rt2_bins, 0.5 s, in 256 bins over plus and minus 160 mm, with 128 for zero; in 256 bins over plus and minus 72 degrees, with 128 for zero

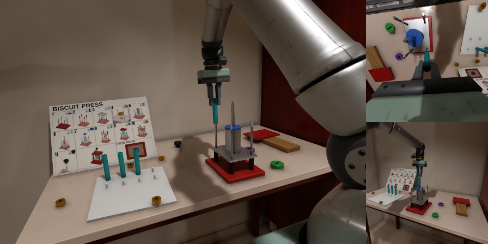R 597 -58 256, -5 0 -100, 3 100 0, 17. Base. Camera -114 316 387, 92 -31 -24, -34 -94 -6

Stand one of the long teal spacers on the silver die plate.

0 124 128 98 128 124 128 255 128 128 128
